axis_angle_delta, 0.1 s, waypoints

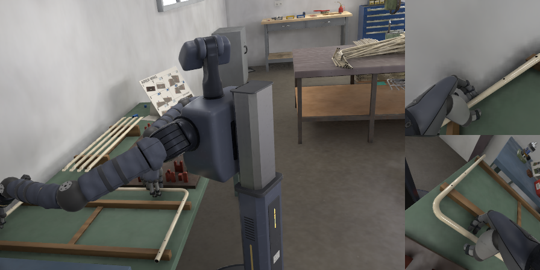R 280 122 832, 11 -21 -97, -44 87 -24, 30, tips 15 24 125, 24 69 126, 6 69 125, -9 40 66, -21 39 59. L 667 609 833, 18 9 -98, -88 -44 -21, 30, tips 15 -24 124, 24 -70 126, 6 -70 125, -10 -40 66, -21 -39 59. Base. Camera -714 951 1562, 61 -70 -37, -77 -62 -11

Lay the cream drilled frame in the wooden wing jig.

right position: 0.0 0.0 0.0; gripper: 2.4; thumb: 0.0 0.5 0.0; index: 0.0 -0.5 0.0; middle: 0.0 -0.3 0.1; ring: 0.0 0.0 0.0; little: 0.0 0.0 0.1
left position: 0.0 0.0 0.0; gripper: 2.5; thumb: 0.0 -0.5 0.0; index: 0.0 0.5 0.0; middle: 0.0 0.4 0.0; ring: 0.0 0.0 -0.1; little: 0.0 0.1 0.1
base: 0.0 0.0 0.0
